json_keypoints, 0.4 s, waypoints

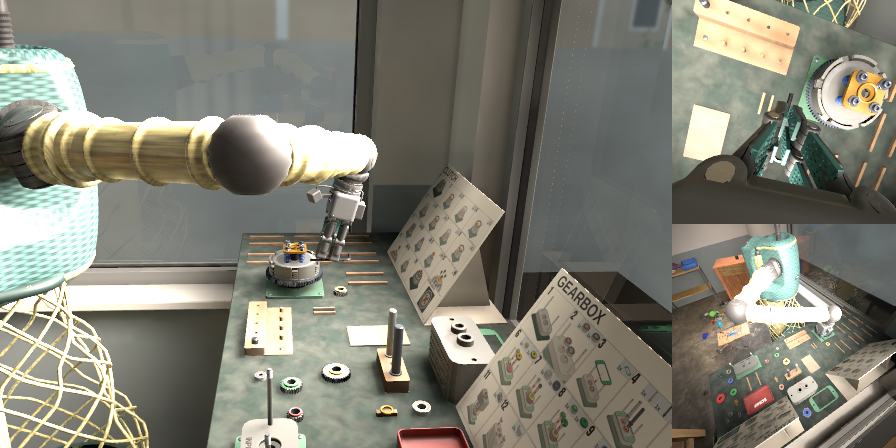R 604 -394 135, -22 10 -97, 46 89 -1, 5. Base. Camera -70 -1436 640, 52 79 -33, 84 -54 3
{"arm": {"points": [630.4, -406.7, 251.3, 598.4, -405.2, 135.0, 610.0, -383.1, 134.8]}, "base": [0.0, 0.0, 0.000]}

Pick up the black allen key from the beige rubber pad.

{"arm": {"points": [627.4, -268.8, 262.1, 595.6, -266.0, 145.7, 606.9, -244.5, 145.7]}}
